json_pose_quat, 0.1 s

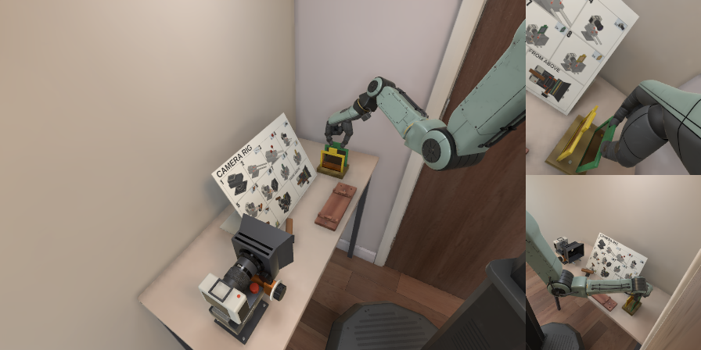R 614 149 130, 0 0 -100, 59 81 0, 14, tips 19 33 148, 20 80 150, 8 52 79, -13 49 71. Base. Camera -256 440 704, 78 3 -63, -4 -99 -10
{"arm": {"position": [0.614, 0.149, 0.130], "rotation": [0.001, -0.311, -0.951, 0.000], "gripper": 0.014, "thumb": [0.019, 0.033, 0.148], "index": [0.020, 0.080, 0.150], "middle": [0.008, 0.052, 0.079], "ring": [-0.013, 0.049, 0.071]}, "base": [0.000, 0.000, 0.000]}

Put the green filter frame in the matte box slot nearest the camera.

{"arm": {"position": [0.614, 0.149, 0.159], "gripper": 0.000, "thumb": [0.020, 0.047, 0.145], "index": [0.022, 0.065, 0.146], "middle": [0.008, 0.053, 0.077], "ring": [-0.013, 0.050, 0.068]}}
